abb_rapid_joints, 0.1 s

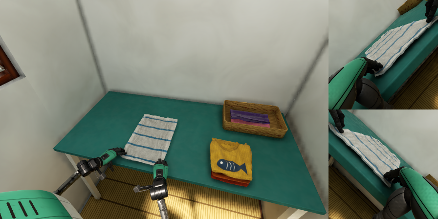R joints 36 28 -17 123 23 -68 14, 602 -134 793, 37 12 -92, 87 30 39, 96, tips 15 -12 123, 21 106 124, 4 107 125, -13 107 122, -28 101 104. L joints 40 34 -24 122 23 -65 23, 607 124 792, 37 -12 -92, -88 29 -39, 96, tips 15 12 123, 21 -106 124, 4 -108 125, -13 -107 122, -28 -102 103. Torso joints 106. Base. Camera 146 -350 1651, 74 26 -62, 31 -95 -4
T_ROB_R: MoveAbsJ [35.7,27.6,-17.0,122.9,23.0,-67.9,14.5], vmax, fine, tool0;
T_ROB_R: g_MoveTo 96.0;
T_ROB_R: Set_thumb [14.8,-12.0,123.0];
T_ROB_R: Set_index [21.0,106.3,124.0];
T_ROB_R: Set_middle [3.6,107.3,125.0];
T_ROB_R: Set_ring [-12.6,107.0,122.0];
T_ROB_R: Set_little [-27.7,101.1,104.0];
T_ROB_L: MoveAbsJ [40.4,33.8,-24.2,121.7,23.0,-65.4,23.2], vmax, fine, tool0;
T_ROB_L: g_MoveTo 96.0;
T_ROB_L: Set_thumb [15.1,12.2,122.9];
T_ROB_L: Set_index [20.8,-106.5,123.9];
T_ROB_L: Set_middle [3.9,-107.5,124.9];
T_ROB_L: Set_ring [-12.7,-106.5,121.5];
T_ROB_L: Set_little [-27.7,-102.1,103.2];
Set_torso [106.1];
Set_base [0.0,0.0,0.0];

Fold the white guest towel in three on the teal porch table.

T_ROB_R: MoveAbsJ [33.0,27.8,-16.4,124.2,21.9,-64.9,14.7], vmax, fine, tool0;
T_ROB_R: Set_thumb [14.8,-12.2,123.5];
T_ROB_R: Set_index [20.9,105.6,124.3];
T_ROB_R: Set_middle [3.7,106.6,125.3];
T_ROB_R: Set_ring [-12.5,107.0,122.0];
T_ROB_R: Set_little [-28.2,104.0,102.4];
T_ROB_L: MoveAbsJ [37.3,34.4,-23.6,123.2,20.6,-61.8,23.9], vmax, fine, tool0;
T_ROB_L: Set_thumb [15.2,12.1,122.9];
T_ROB_L: Set_index [20.9,-106.1,124.0];
T_ROB_L: Set_middle [4.1,-106.5,125.4];
T_ROB_L: Set_ring [-12.6,-106.7,121.5];
T_ROB_L: Set_little [-27.6,-102.2,103.1];
